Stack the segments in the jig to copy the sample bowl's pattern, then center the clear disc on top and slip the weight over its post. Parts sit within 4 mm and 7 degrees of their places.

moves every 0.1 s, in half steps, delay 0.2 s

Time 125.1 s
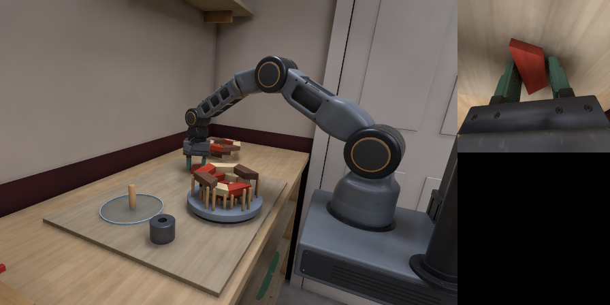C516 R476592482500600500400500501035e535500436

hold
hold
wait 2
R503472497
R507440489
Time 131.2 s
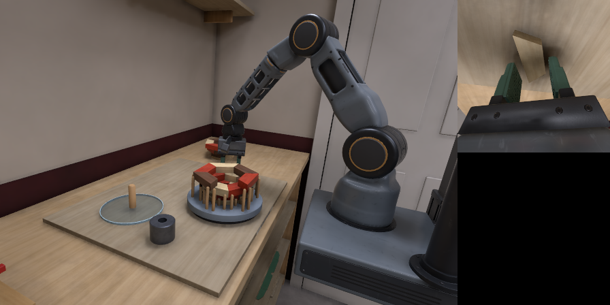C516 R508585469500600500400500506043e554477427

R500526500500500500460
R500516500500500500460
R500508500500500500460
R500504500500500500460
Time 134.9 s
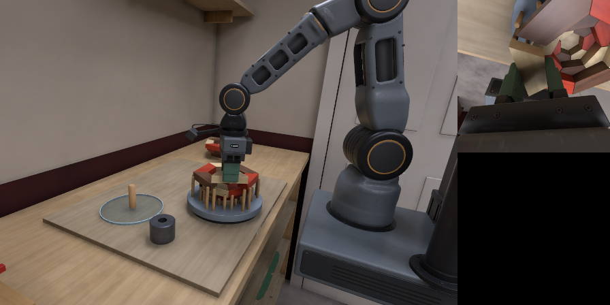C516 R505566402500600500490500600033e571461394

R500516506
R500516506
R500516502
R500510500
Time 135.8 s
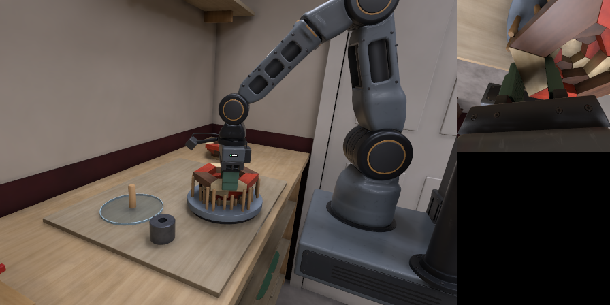C516 R505571403500600501490499600033e567462395

hold
hold
hold
R500500500
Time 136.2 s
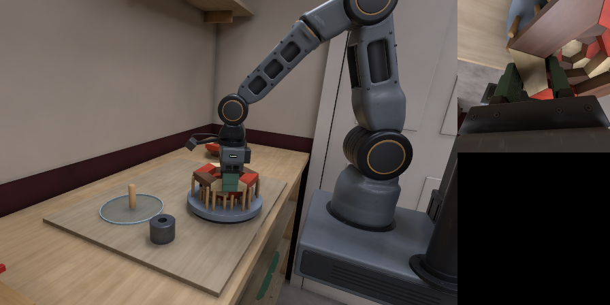C516 R505571402500600501490499600043e567462395

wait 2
R498474500
R487450501
R452458502500498500500
R414482505498494500500
R397498507498492500500
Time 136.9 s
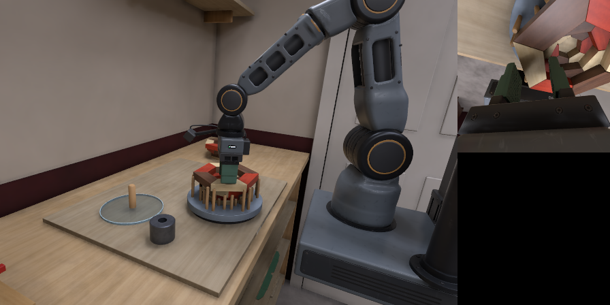C516 R501564403500600501490499599043e568462395

R397500509500494500500
R397502507500494502500
R393508506500492502500
R395510506500492502500
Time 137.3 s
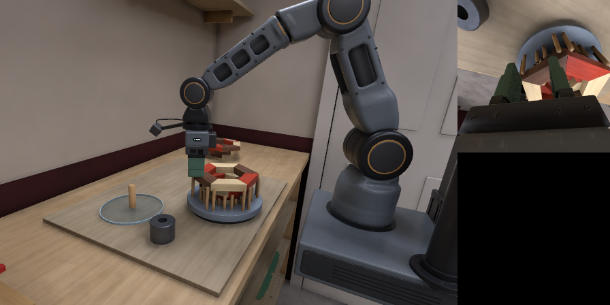C516 R478564404501600500484500599043e551469397

R395512506500494502500
R397516507500494502500
R401522508500494500500
R420528506500496500500
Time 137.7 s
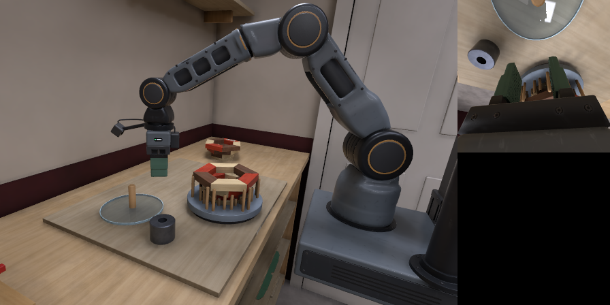C516 R455566405500600500479500598043e533483398

R445532505501496502500
R472520503
R492506500
hold
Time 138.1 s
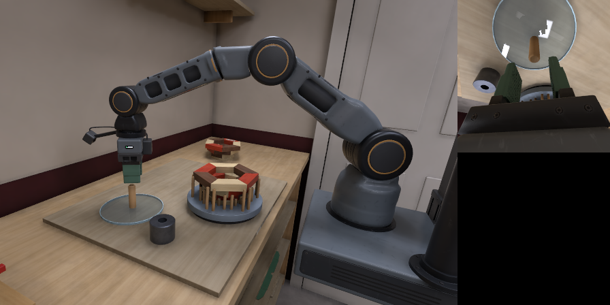C516 R443572406500600500476500597043e523495399

R500500500
R500502502
R500514502
R500528500500500500489
R500536500
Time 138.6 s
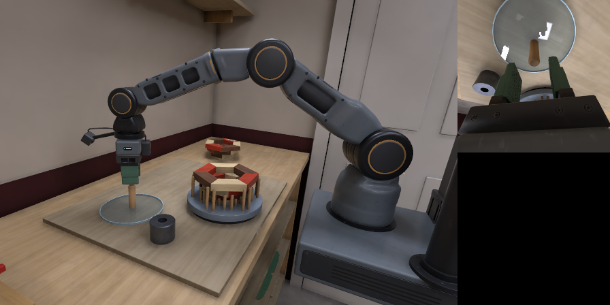C516 R442573406500600500476500597043e523495399

R502538500
R502534500
R500528500500500500467
R500516500
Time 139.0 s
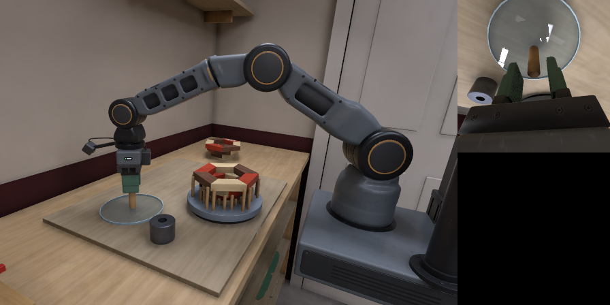C516 R443581406500600500476500597032e521498399

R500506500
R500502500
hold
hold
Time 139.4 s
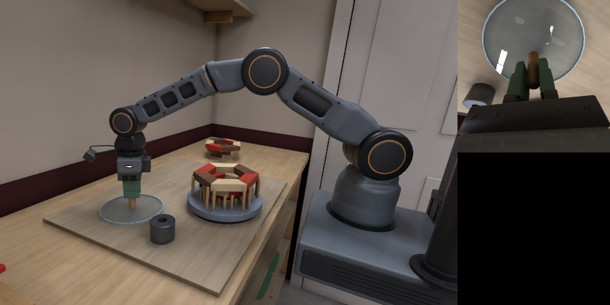C516 R443583406500600500476500597017e521499399

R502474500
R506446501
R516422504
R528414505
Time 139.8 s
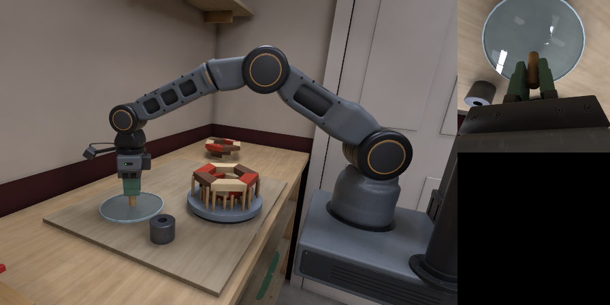C516 R443578406500600500476500597017e523496399

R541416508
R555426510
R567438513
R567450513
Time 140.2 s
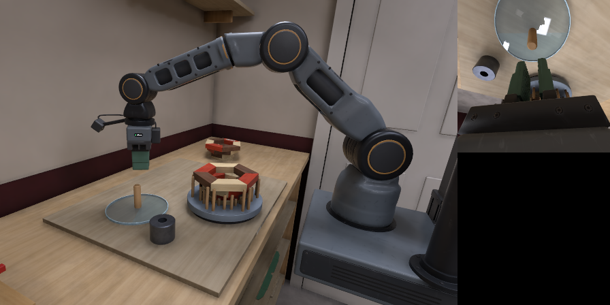C516 R452560408499600500477499597007e533483399

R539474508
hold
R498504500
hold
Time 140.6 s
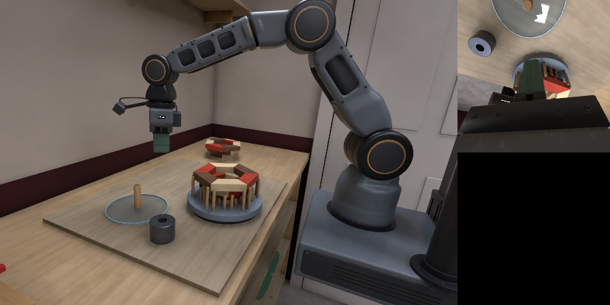C516 R460553409500600500476499597000e541476399

hold
R479512495500500500540
R455526489500500500540
R441550487500500500540
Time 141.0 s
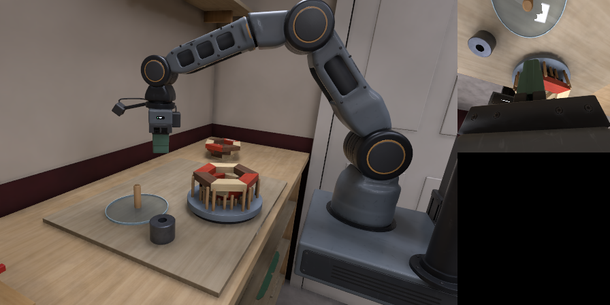C516 R459554409500600500476500597000e539477399

R441570487500500500540
R455572489498500500540
R475560494500500500533
R490534498
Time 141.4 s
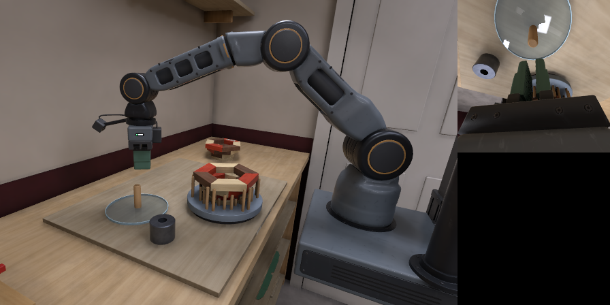C516 R447568406501600500476500597019e527489399

R498510500500500502500
hold
hold
R499514504
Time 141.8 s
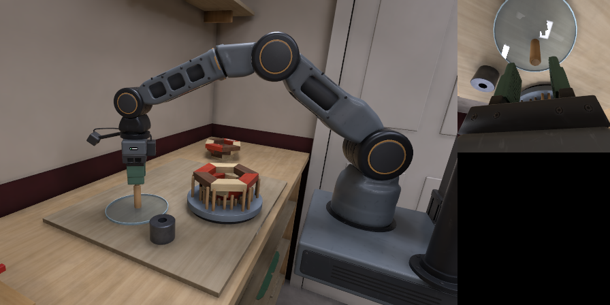C516 R446572406500600500476500597043e526492399

R499530504500500500489
R501538504
R500538502
R500534500
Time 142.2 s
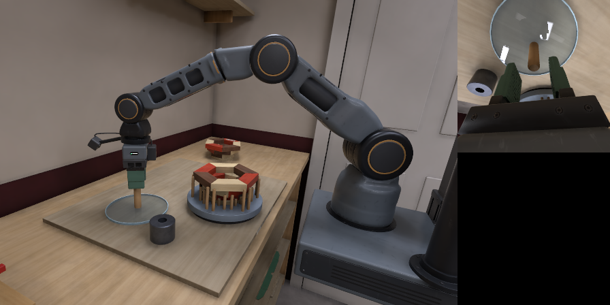C516 R446577406500600500476500597043e524494399

R500528500500500500465
R500516500
hold
hold
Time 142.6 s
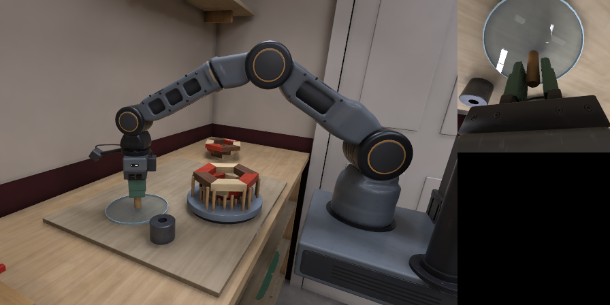C516 R446583406500600500476500597018e523496399

R502476500
R504448501
R510424502
R518414503
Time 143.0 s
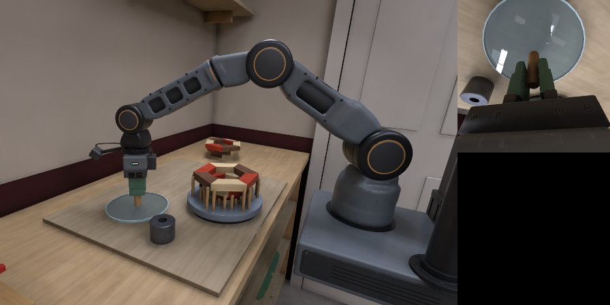C516 R446578406500600500476500597017e524494399

R528412505
R539418508
R553428510
R565438512
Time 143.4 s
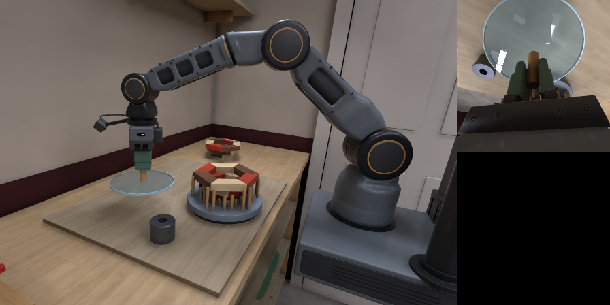C516 R452560408500600500476500597017e533483399

R575452515
R582466517
R587478516
R589488516
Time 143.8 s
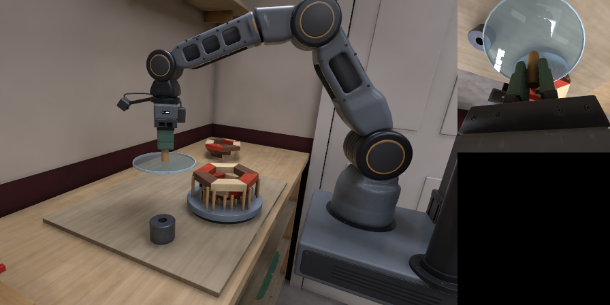C516 R468549411500600500476500597017e548471399

R591500517
R591508517
R589516516
R584522517
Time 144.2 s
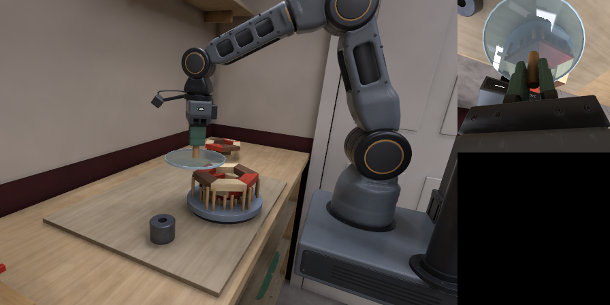C516 R487548415500600500476500597017e564463398

R571526514
R551526509
R528516505
hold
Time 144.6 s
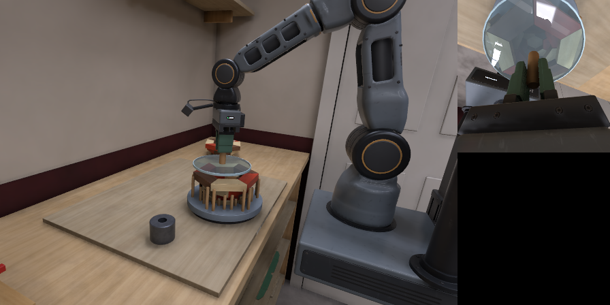C516 R503553418500600500476500597017e574461397

hold
hold
R498504500
R498510500
R500512500
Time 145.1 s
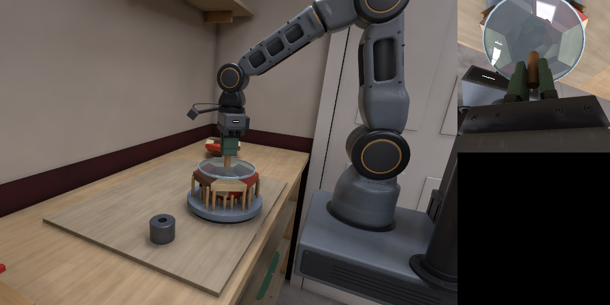C516 R504554418500600500476500597017e575461397

R500510500
R500508500
R500508500500500500515
R500506500
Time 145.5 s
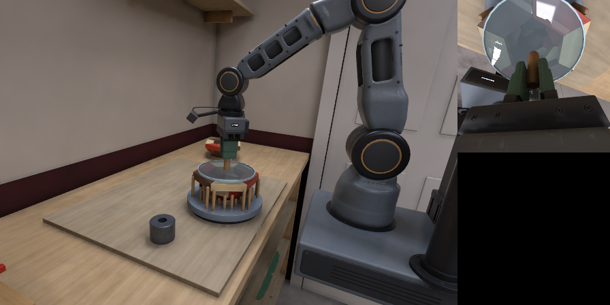C516 R504557418500600500476500597017e573461397

hold
hold
hold
hold
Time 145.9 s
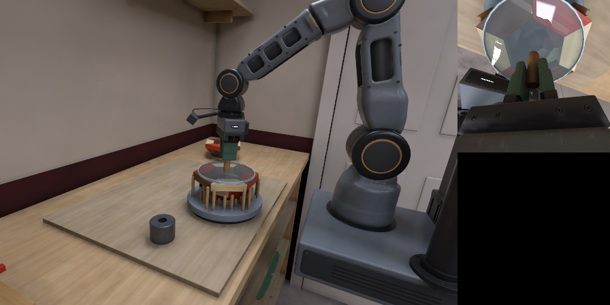C516 R504557418500600500476500597020e573461397

hold
hold
R500470500
R497438497
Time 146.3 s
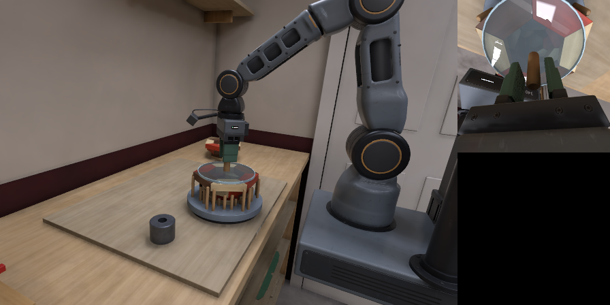C516 R504558418500600500476500597032e573461397

R481424477500496500500
R462432455500492500538
R443474432500488500500
R430518418500484500500
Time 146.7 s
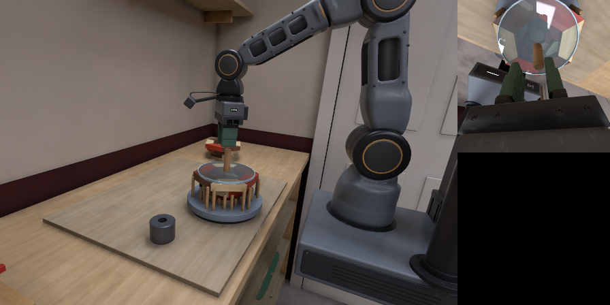C516 R500543413500600500474500596032e577460395

R427550415500484500500
R430564418498486500500
R435572423498486500500
R438580428500488502500
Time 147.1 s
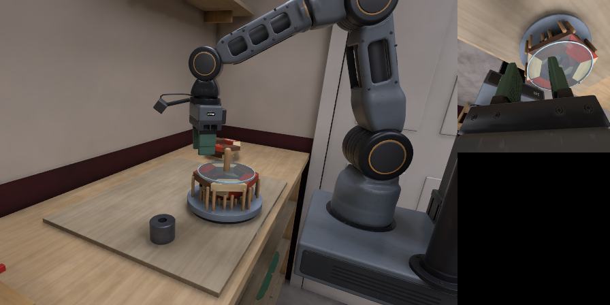C516 R485551395500600500463500593050e562464393

R441586431500488502500
R448588437500488502500
R462580455500492502500
R478564474
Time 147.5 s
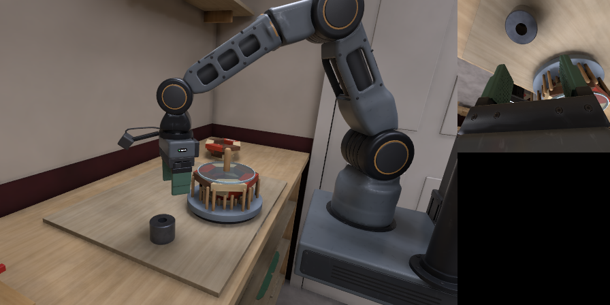C516 R472569380500600501454500589070e544473388

R492536490498498500500
hold
R500502502
hold
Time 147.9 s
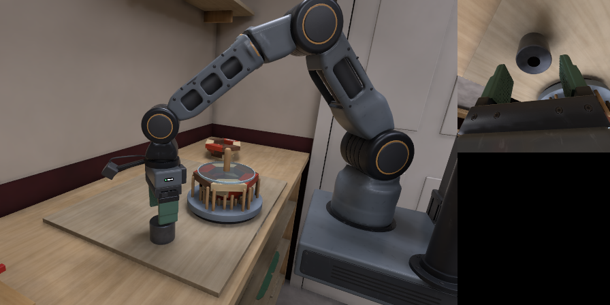C516 R469578376501600500452500588070e538478386

R500504500
R500514500
R500526500
R500534500
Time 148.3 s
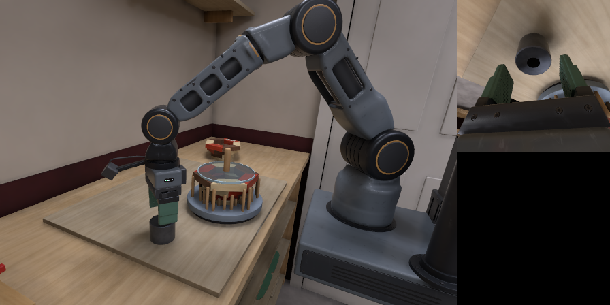C516 R469579376500600500452500588070e538479386

R500538500
R500534500
R500526500501500502460
R500514500501500502460
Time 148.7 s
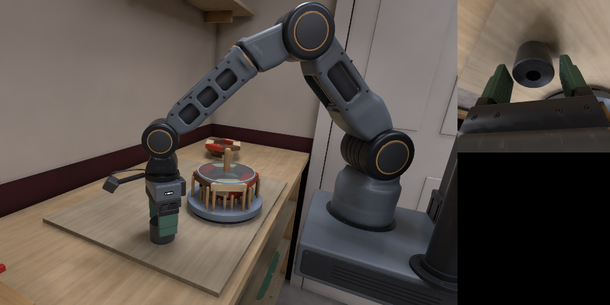C516 R469587376500600500452500588070e534482385

R500506500500500500460
hold
R500500500500500500460
R500500500500500500460
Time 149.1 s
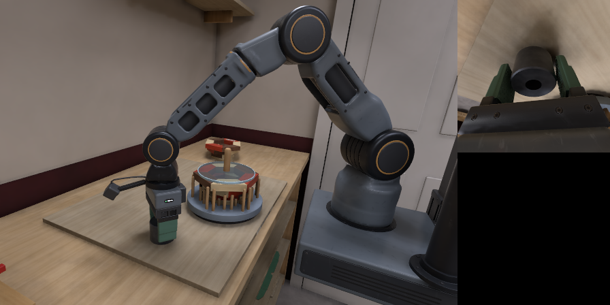C516 R469589376500600500452500588054e533483385

R500500500500500500490
R500500500500500500490
R500500500500500500490
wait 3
R501470502
R505438505
R511412515
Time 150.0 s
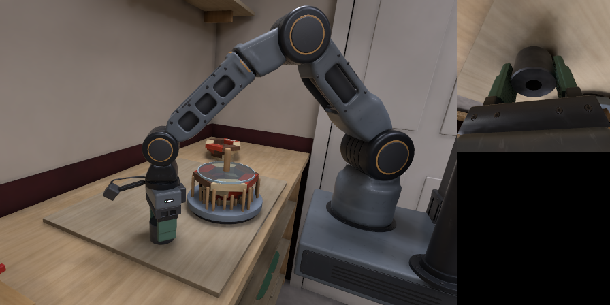C516 R470588376501600500452500588054e534482385

R521402524
R530406535
R537414542
R543422550
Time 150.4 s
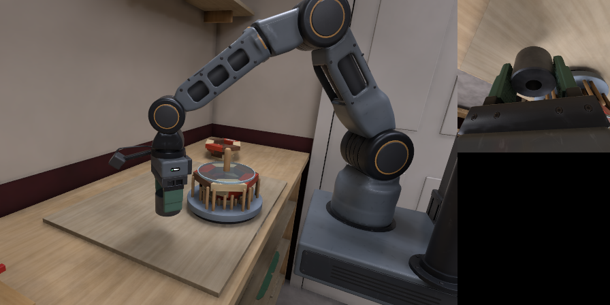C516 R474568381500600500452500588054e546472388

R546428555
R551434560
R554440563
R555446566
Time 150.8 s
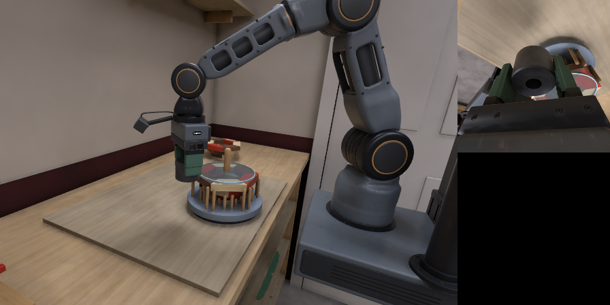C516 R483553393500600500452500588054e560465393

R557452568
R559460569500500500500
R559468569
R551486560
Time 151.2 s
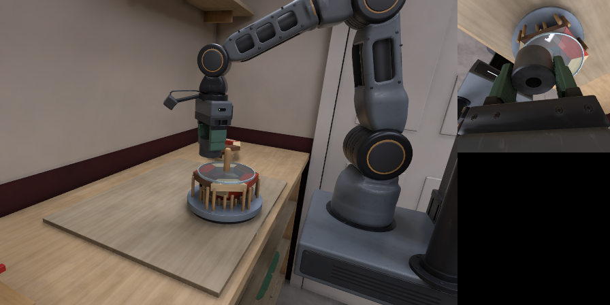C516 R496544408500600500452500588054e574461395

R538504547
R520506526
hold
hold
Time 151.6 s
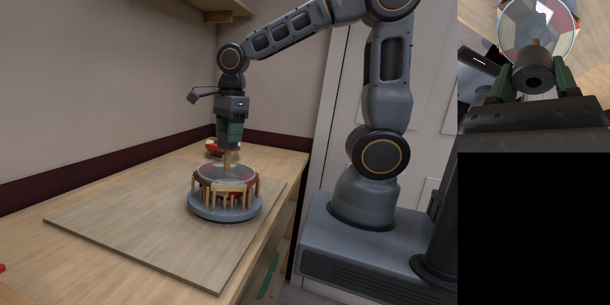C516 R504544418500600500452500588054e580460395

hold
R500496502
R498498501
R498504500
R500508500
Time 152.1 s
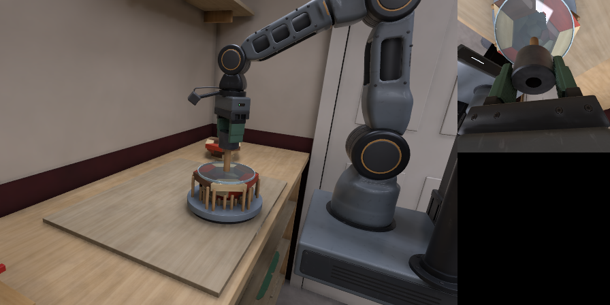C516 R504544418500600500452500588054e579460395

R502510500
R502514500
R500524500
R500534500
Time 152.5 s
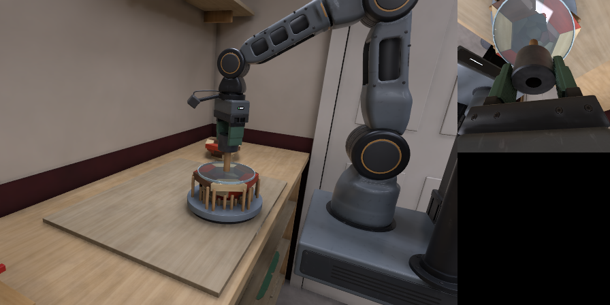C516 R504547418500600500452500588054e578460396

R500540500
R500538500
R500530500
R502520499
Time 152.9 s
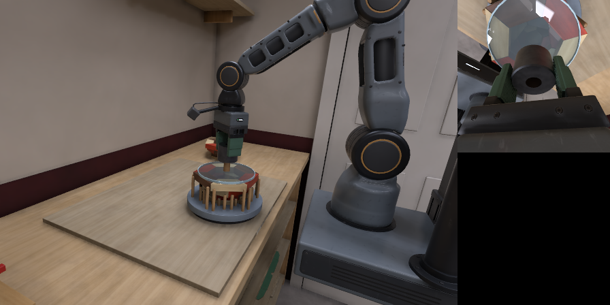C516 R504555418500600500452500588054e573461397

R502512500
R500506500
R500502500
hold
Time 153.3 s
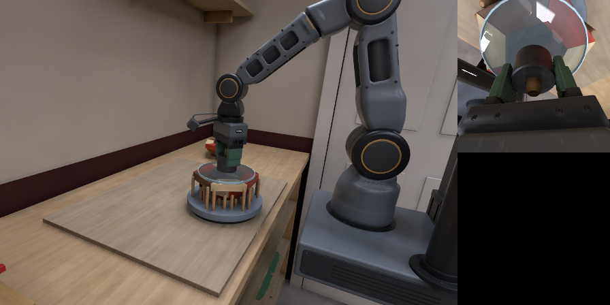C516 R504561418500600500452500588054e571462398

hold
R500502500500500500514
hold
hold
hold
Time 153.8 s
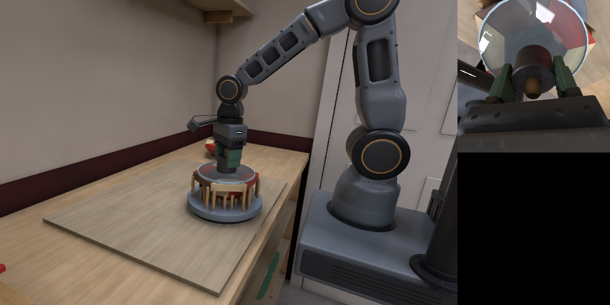C516 R504561418500600500452500588060e571462398

hold
hold
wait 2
R502474499500500500526
R503446497
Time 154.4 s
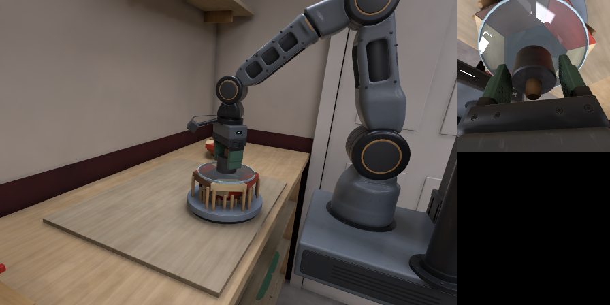C516 R504561418500600500452500588068e571462398

R505422495
R508410492
R515406483
R521412474
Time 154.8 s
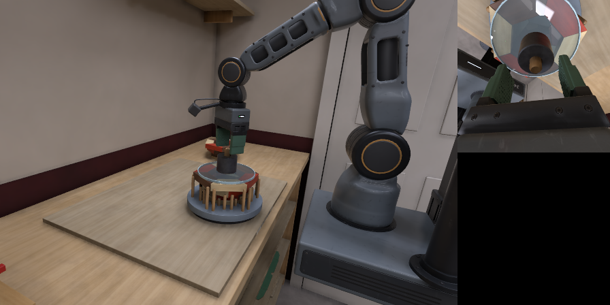C516 R505545417500600500452500588075e580460395

R524430471
R523454473
R515476483
hold
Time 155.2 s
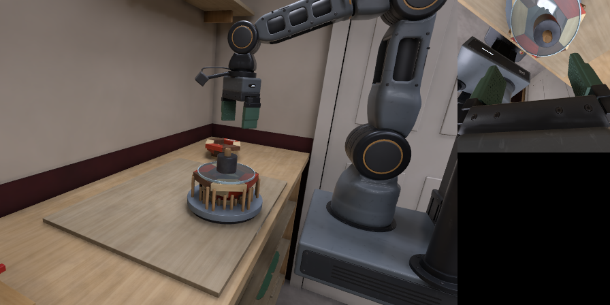C516 R510529411500600501452499588094e591459392

hold
hold
hold
hold
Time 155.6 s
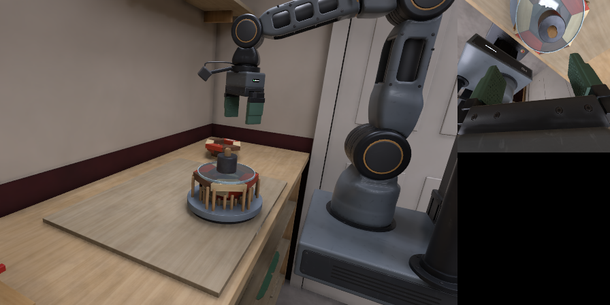C516 R510528411500600500452500588094e592459392

hold
hold
hold
hold
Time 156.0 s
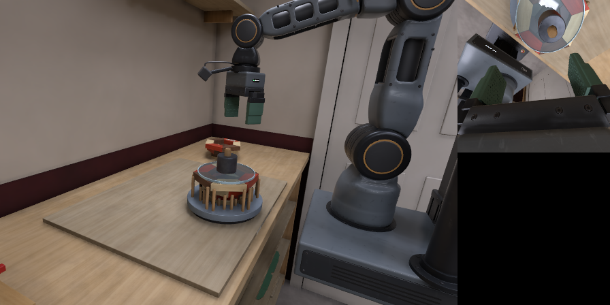C516 R510529411500600500452500588094e592459392

hold
hold
hold
hold
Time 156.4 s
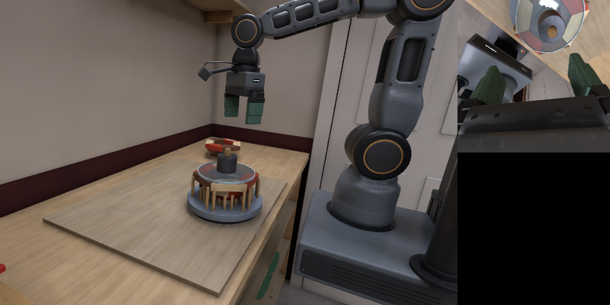C516 R510529411500600500452500588094e592459392

done
